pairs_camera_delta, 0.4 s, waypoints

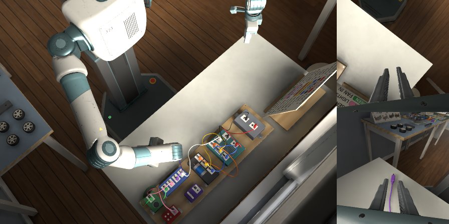R -172 194 1606, -76 9 64, 20 -91 37, 26. L 377 -356 1616, 7 39 92, 4 -92 38, 21. Base. Camera 1589, -7 -38 -92

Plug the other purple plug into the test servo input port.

R: position x=-42 y=+2 z=+35 rotation rx=+0.1 ry=+0.7 rz=+1.6 | L: position x=+0 y=+0 z=+0 | base forward=+0 left=+0 turn_left=+0.0
